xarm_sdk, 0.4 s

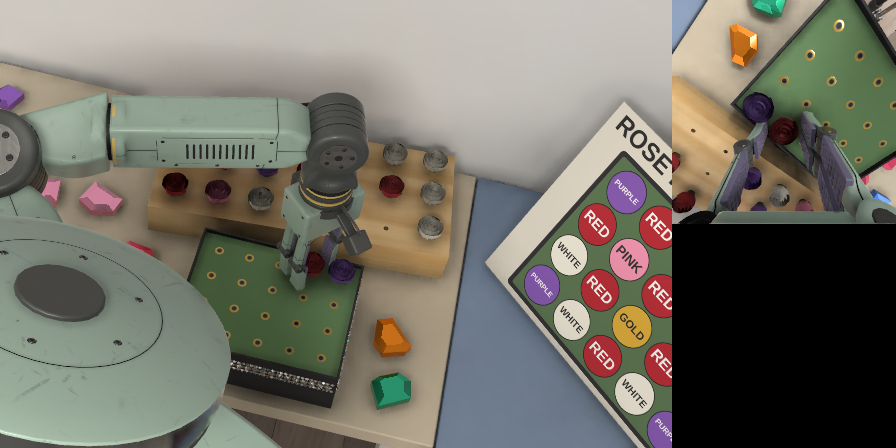R 617 36 95, 0 0 -100, -92 39 0, 42. Base. Camera -137 -300 1261, 56 23 -79, 54 -83 13
arm.set_servo_cartesian([617.3, 36.5, 95.2, -180.0, -0.2, -113.2])
arm.set_gripper_position(299)
base.move(0.0, 0.0, 0.0)

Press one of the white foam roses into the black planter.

arm.set_servo_cartesian([621.0, 36.4, 126.5, -179.9, -0.1, -113.2])
base.move(-0.1, 0.1, 0.0)
